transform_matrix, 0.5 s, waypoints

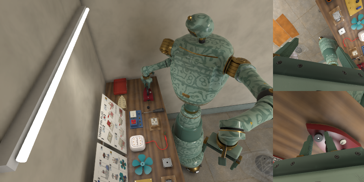R 32 -477 906, -1 -1 -100, -2 100 -1, 34. L 548 364 1314, 0 0 -100, 0 -100 0, 110. Base. Camera 969 378 2037, -50 -54 -68, -66 74 -11
right matrix: -1.000 -0.025 -0.010 0.032 -0.025 1.000 -0.009 -0.477 0.011 -0.008 -1.000 0.906; gripper: 0.034
left matrix: 1.000 0.000 0.002 0.548 0.000 -1.000 0.000 0.364 0.002 0.000 -1.000 1.314; gripper: 0.110
base: 0.000 0.000 0.000

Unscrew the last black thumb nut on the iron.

right matrix: -0.861 -0.509 -0.013 0.031 -0.509 0.861 -0.008 -0.478 0.015 0.000 -1.000 0.907; gripper: 0.012
left matrix: 1.000 0.000 0.000 0.549 0.000 -1.000 0.000 0.363 0.000 0.000 -1.000 1.314
base: 0.000 0.000 0.001
